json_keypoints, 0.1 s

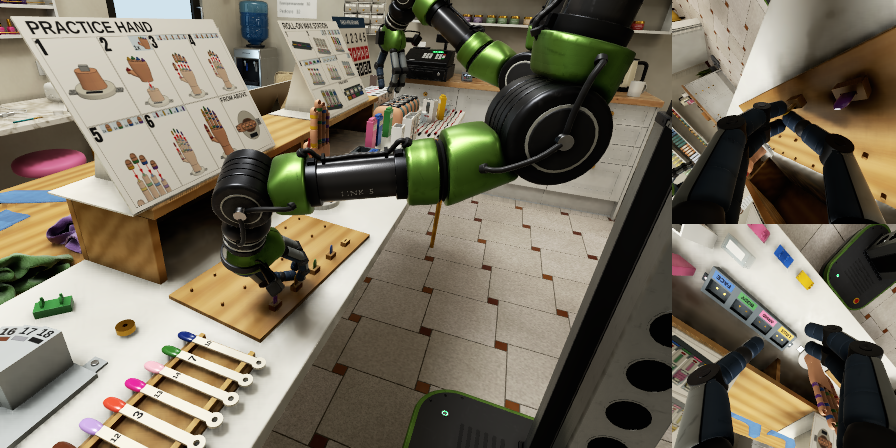R 493 -377 271, 0 0 -100, -75 66 0, 45, tips 0 -31 146, 12 31 147, -12 31 147. L 451 231 40, -18 -69 -70, 65 45 -61, 0, tips 0 7 145, 12 -6 147, -12 -4 147. Base. Camera 171 727 433, 34 -82 -46, -92 -40 4
{"right": {"points": [493.0, -376.7, 391.3, 517.3, -397.9, 271.3, 468.2, -355.2, 271.4], "thumb": [0.0, -31.4, 145.5], "index": [11.5, 30.8, 146.8], "middle": [-11.5, 30.7, 146.8]}, "left": {"points": [473.1, 313.8, 124.4, 457.7, 235.6, 34.1, 444.8, 226.6, 46.3], "thumb": [0.0, 7.1, 145.3], "index": [11.5, -5.5, 147.0], "middle": [-11.5, -4.4, 146.7]}, "base": [0.0, 0.0, 0.000]}

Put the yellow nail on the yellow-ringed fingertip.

{"right": {"points": [493.0, -376.7, 391.3, 517.2, -397.9, 271.3, 468.3, -355.3, 271.4], "thumb": [0.0, -31.3, 145.8], "index": [11.5, 30.3, 147.2], "middle": [-11.5, 30.3, 147.2]}, "left": {"points": [474.1, 313.7, 125.8, 458.7, 235.6, 35.5, 445.7, 226.5, 47.7], "thumb": [0.0, 2.1, 142.4], "index": [11.5, -0.5, 144.0], "middle": [-11.5, 0.5, 143.7]}}
